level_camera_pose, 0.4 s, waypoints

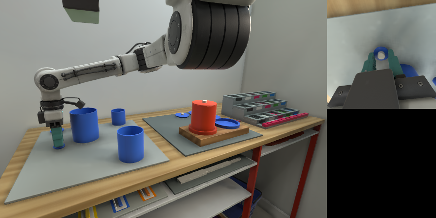R -380 281 568, 0 100 0, -50 0 87, 32. Base. Camera 316, 0 26 96, 100 -2 0
R405570392500600500450500587032 B500500500

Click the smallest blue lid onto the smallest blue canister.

R405571392500600500451500587000
